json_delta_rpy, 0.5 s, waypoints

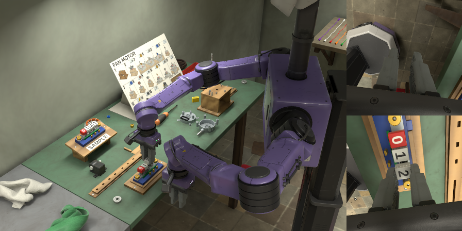R 550 32 900, 0 0 -100, 90 -43 0, 22. L 398 281 941, 0 0 -100, 90 -44 0, 22. Base. Camera 256 1236 1916, 13 -82 -55, -99 -15 -1

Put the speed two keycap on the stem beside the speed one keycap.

{"right": {"position": {"x": 0.0, "y": 0.0, "z": -8.0}, "grip": 0.00}, "left": {"position": {"x": -0.2, "y": 0.2, "z": -0.3}, "rotation": {"roll": -0.1, "pitch": 0.5, "yaw": 0.0}}, "base": {"forward": 0.3, "left": 0.0, "turn_left": 0.0}}
